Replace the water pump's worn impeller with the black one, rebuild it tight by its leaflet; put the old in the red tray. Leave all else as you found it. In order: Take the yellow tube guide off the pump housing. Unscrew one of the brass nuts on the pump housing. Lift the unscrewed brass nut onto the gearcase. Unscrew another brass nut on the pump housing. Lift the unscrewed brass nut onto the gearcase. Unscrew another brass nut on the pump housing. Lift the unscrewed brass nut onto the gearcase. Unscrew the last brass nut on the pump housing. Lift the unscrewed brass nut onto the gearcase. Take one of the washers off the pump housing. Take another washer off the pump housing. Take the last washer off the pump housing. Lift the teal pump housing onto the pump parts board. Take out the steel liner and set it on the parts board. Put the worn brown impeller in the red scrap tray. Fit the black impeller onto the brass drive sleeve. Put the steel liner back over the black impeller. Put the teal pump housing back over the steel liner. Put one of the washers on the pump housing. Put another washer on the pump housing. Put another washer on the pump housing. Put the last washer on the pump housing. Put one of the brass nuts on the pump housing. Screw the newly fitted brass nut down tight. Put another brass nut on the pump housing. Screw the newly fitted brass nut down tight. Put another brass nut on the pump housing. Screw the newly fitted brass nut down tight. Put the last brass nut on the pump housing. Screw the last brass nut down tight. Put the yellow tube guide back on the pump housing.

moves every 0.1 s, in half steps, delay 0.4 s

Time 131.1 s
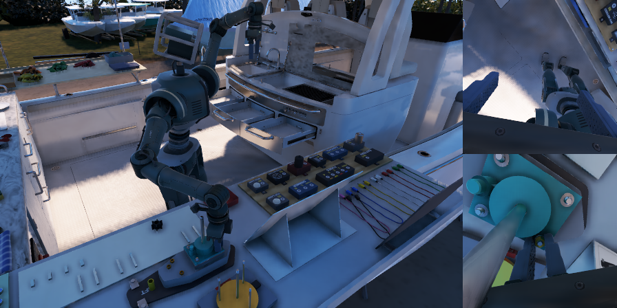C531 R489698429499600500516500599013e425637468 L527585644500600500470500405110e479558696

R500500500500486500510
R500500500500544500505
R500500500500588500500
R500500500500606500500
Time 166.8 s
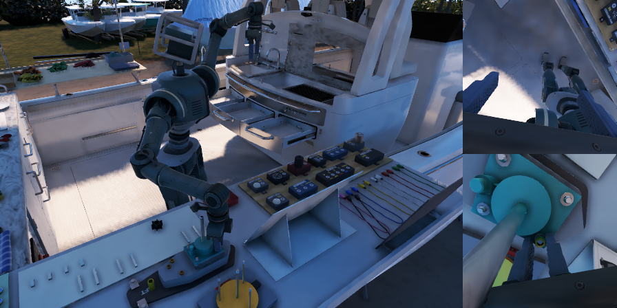C531 R489697429500600500520501598014e425637468 L527585644500600500470500405110e479558696

R500500500500436500500
hold
R499496499
R499494499
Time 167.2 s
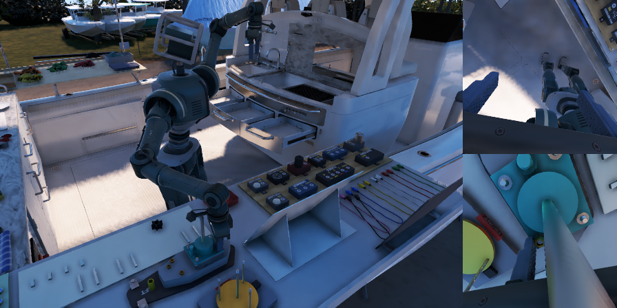C531 R489697429500600500451500587012e425637468 L527585644500600500470500405110e479558696

hold
R500498500
hold
hold
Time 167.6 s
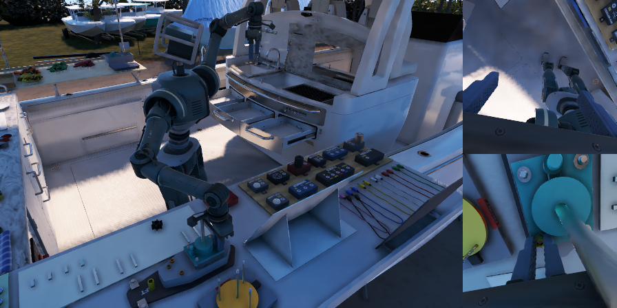C531 R489696429500600500443500582012e425636468 L527585644500600500470500405110e479558696

R501482501500498500500
R503460503500496500500
R499438496500494500500
R491430484500494500500
R465450461500494500500
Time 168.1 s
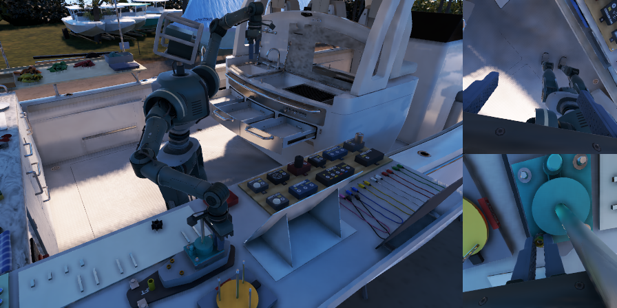C531 R489695429500600500443500582012e425636468 L527585644500600500470500405110e479558696

R441476443501494501500
R427502439500494500500
R424522445500494500500
R424544460499494501500
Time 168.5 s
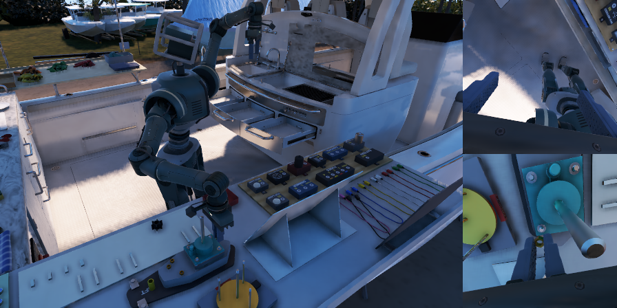C531 R488682427500600500440500580012e424632467 L527585644500600500470500405110e479558696

R433560479499492501500
R452568503499492501500
R472566520500494500500
R487556522500494500500
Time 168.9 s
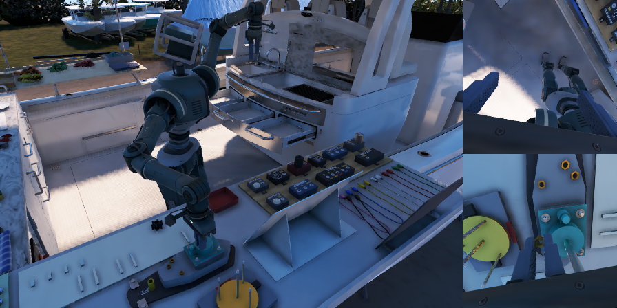C531 R472684414499600501436499577012e418629467 L527585644500600500470500405110e479558696

R496542514
R500530506500498500500
R501520501
R500512500
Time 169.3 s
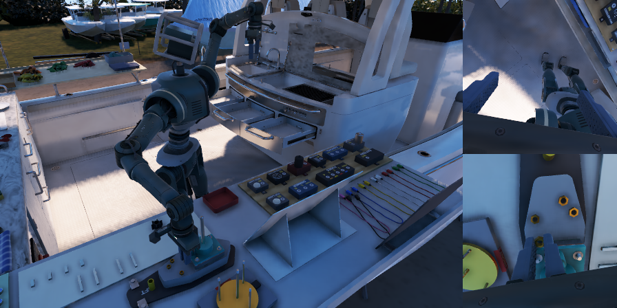C531 R462699415499600500432499573012e412627468 L527585644500600500470500405110e479558696

R500506500500500500510
R500502500500500500508
hold
hold
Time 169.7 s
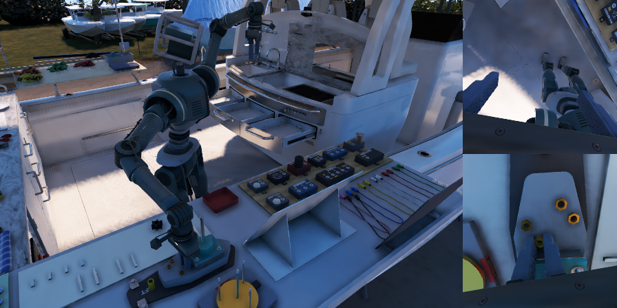C531 R462705417499600500431499572012e412628468 L527585644500600500470500405110e479558696

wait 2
R502480496
R505460490500502500500
R514448474500506500500
R529446461500506500500
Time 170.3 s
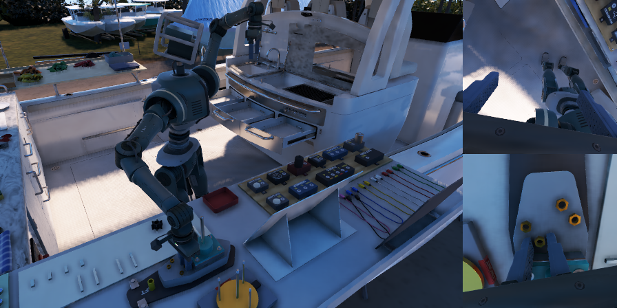C531 R462705417499600500431499572020e412629468 L527585644500600500470500405110e479558696

R553450461500506500500
R574460469500506500500
R588474494500506500500
R594488518500506500500
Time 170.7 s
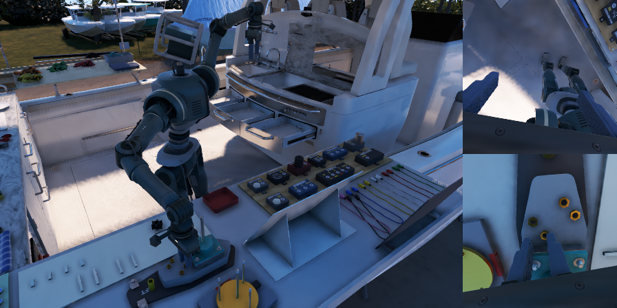C531 R464696412499600500433500574020e417631468 L527585645500600500470500405110e479558696

R584502540499506501500
R569512559499506501500
R537520572500506500500e460508498
R509520573500508500500e439502495
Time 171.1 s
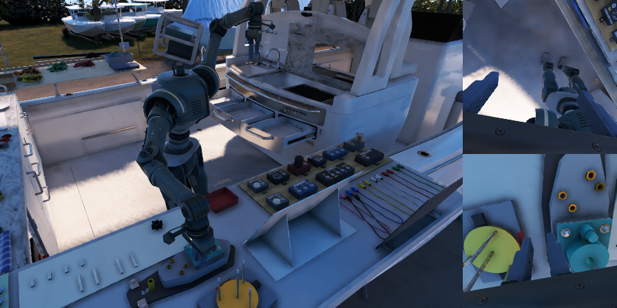C531 R481688409499600500436499577020e438635469 L527585644500600500470500405110e479558696

R483516558500508500500
R475510538501506499500
R482504519
hold
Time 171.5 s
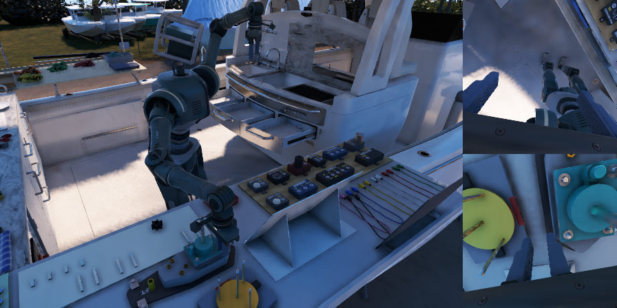C531 R493691422499600499440500580020e432637468 L527585644500600500470500405110e479558696

hold
hold
R500516500
R500530500
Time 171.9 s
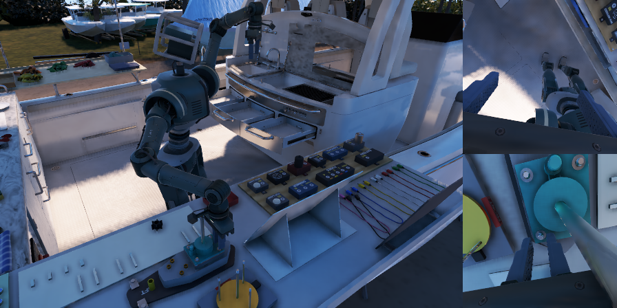C531 R489693430499600500443500582020e425635468 L527585644500600500470500405110e479558696

R500528500
R500518500
R500510500
hold
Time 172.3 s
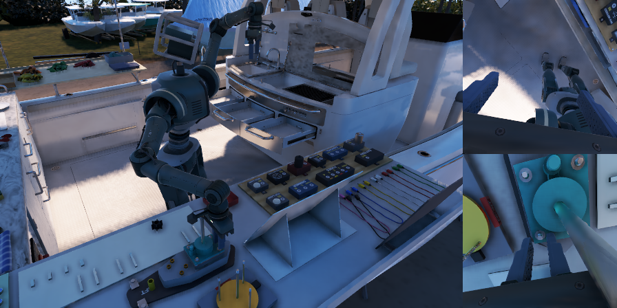C531 R489696430499600500443499582020e425636468 L527585644500600500470500405110e479558696

hold
R500502500500500500489
hold
hold
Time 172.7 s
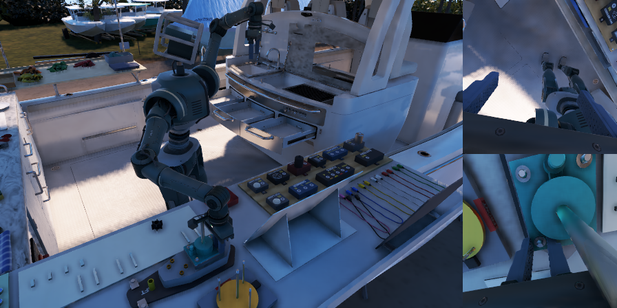C531 R489699429499600500443500582020e426637468 L527585644500600500470500405110e479558696

hold
hold
R500502500500500500494
R500500500
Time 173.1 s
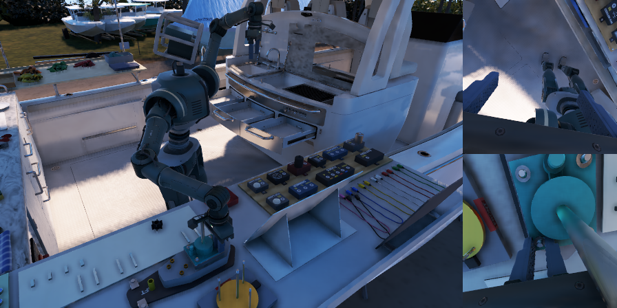C531 R489699429499600500443500582015e426637468 L527585644500600500470500405110e479558696

R500498500
R500496500
R500492500
R500488500500500500504
R500484500
R500482500
R499486499
hold
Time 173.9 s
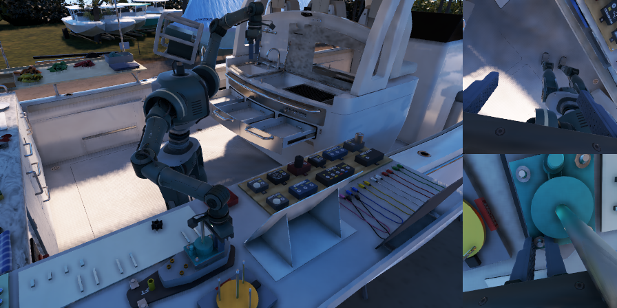C531 R489697430499600500443500582015e425636468 L527585644500600500470500405110e479558696

hold
hold
hold
hold
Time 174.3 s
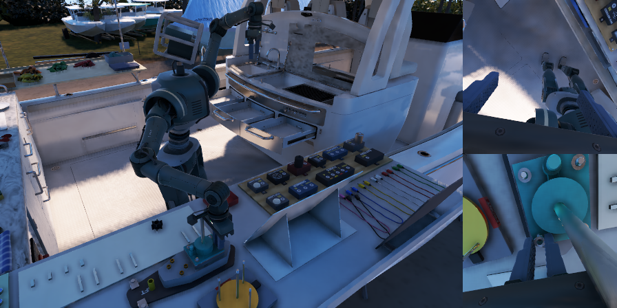C531 R489695429499600500443500582015e425636468 L527585644500600500470500405110e479558696

R515490492500496500500
R527480479500492500500
R526472458500490500500
R512470441500490500500
R478482436500490500500
R443496439497492500500
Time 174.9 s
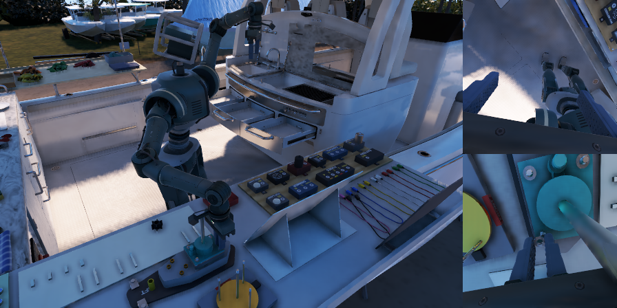C531 R492692427499600500440499580015e430637468 L527585644500600500470500405110e479558696

R419506451497492500500
R410514465500490500500
R408520475500490500500
R407522483500492500500
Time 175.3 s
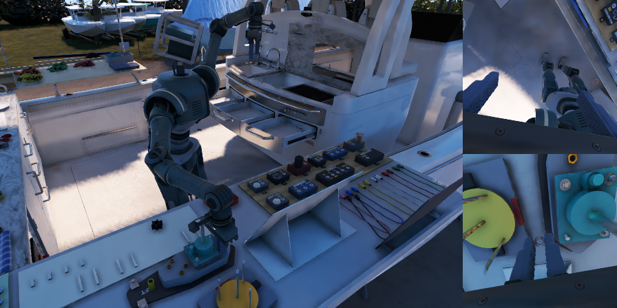C531 R488688414499600500435499576015e437635468 L527585644500600500470500405110e479558696

R408524493499492499500
R409528501500490500500
R419530505500490500500
R434530508500490500500
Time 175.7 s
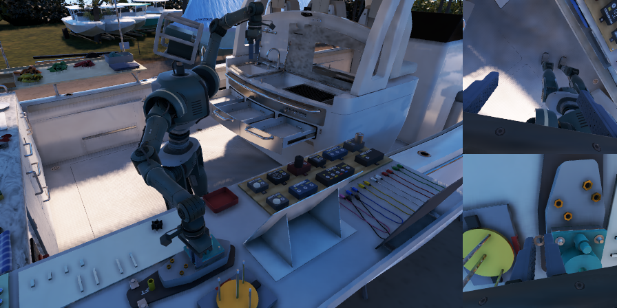C531 R468692408499600500430499571014e423633467 L527585644500600500470500405110e479558696

R456532507500492500500
R474532504500494500500
R489526502500496500500
R496518501
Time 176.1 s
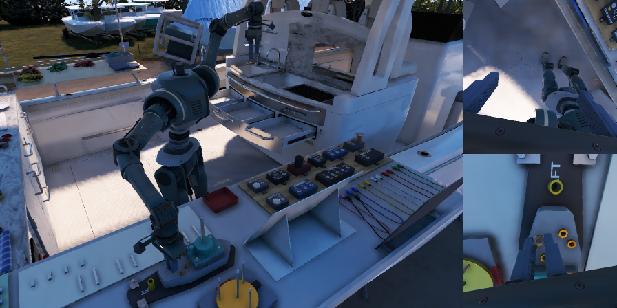C531 R450699408499600500424500566014e409624468 L527585644500600500470500405110e479558696

R500512500
R500506500500500500510
R500502500500500500507
R500500500
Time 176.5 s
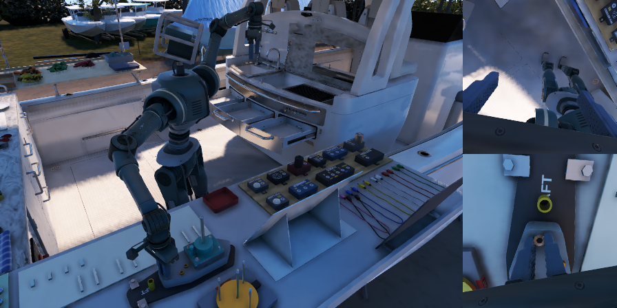C531 R446705409500600500423500563014e408623469 L527585644500600500470500405110e479558696

hold
hold
hold
R501484510500498500500
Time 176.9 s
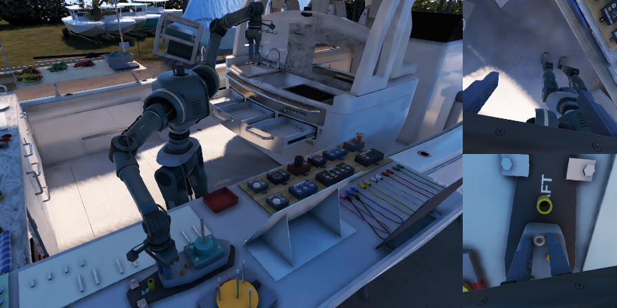C531 R446706409500600500423500563021e408624469 L527585644500600500470500405110e479558696

R502468523500496500500
R503464548499496501500
R508472576500496500500
R517478594500496500500
R530482599501496501500e476448518
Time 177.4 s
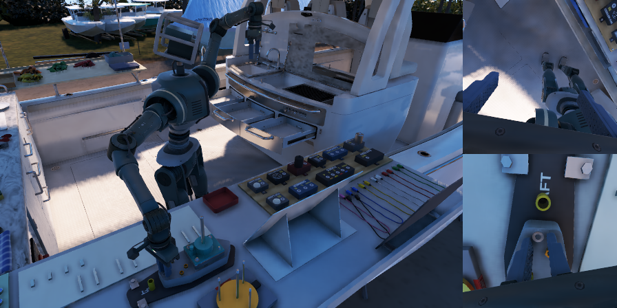C531 R446702411500600500422500562021e406620469 L527585644500600500470500405110e479558696

R543484596503496500500
R554484588501496499500
R570484572500496500500
R583484551501496501500
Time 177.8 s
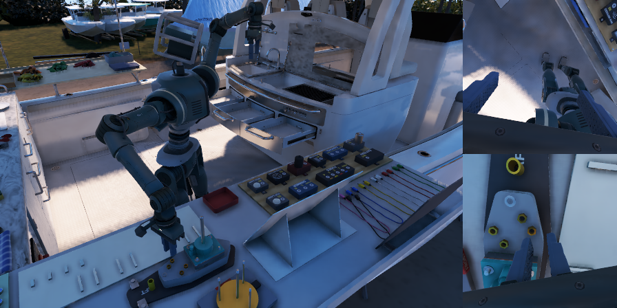C531 R450697431499600499420500560021e400604473 L527585644500600500470500405110e479558696

R589490522503496500500
R585498494501496499500
R565502477501496499500
R543504473500496500500
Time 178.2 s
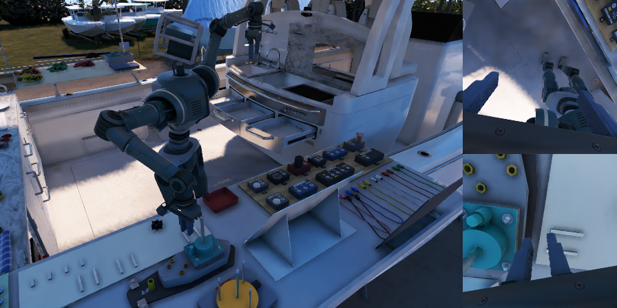C531 R465693447499600499418500557021e402606472 L527585645500600500470500405110e479558696

R522504483
hold
hold
hold
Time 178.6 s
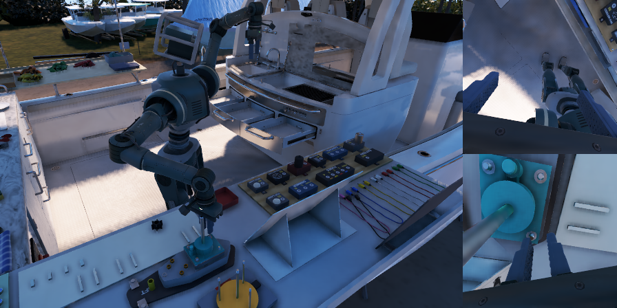C531 R479693443499600500416499554021e410626468 L527585644500600500470500405110e479558696

R500516500
R499530501
R499528501
R499516499
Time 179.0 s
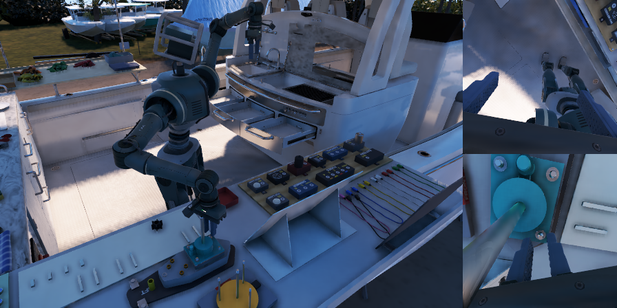C531 R480693443499600500416499554021e411627468 L527585644500600500470500405110e479558696

R500508500
R500504500
hold
R500504500500498500489
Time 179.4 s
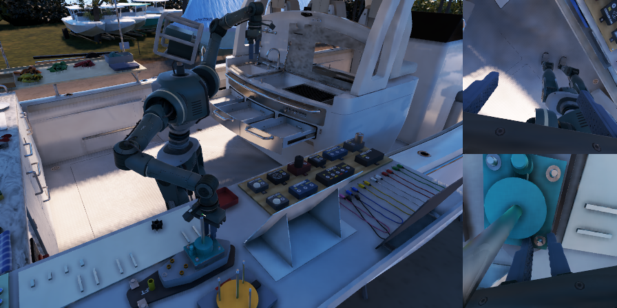C531 R480699443499600500416499554021e411629468 L527585644500600500470500405110e479558696

hold
hold
hold
hold
R500502500500502500495
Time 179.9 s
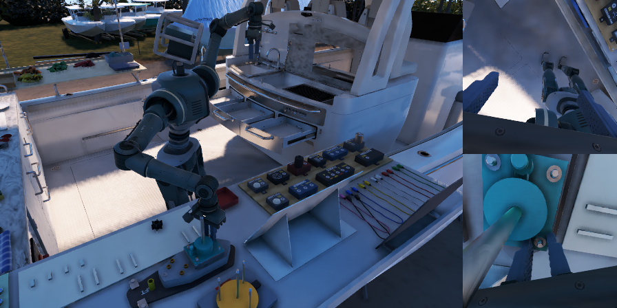C531 R480699443499600499416500554015e411629468 L527585645500600500470500405110e479558696

R500500500
R500498500500500500500
R500496500
R500492500
R500490500
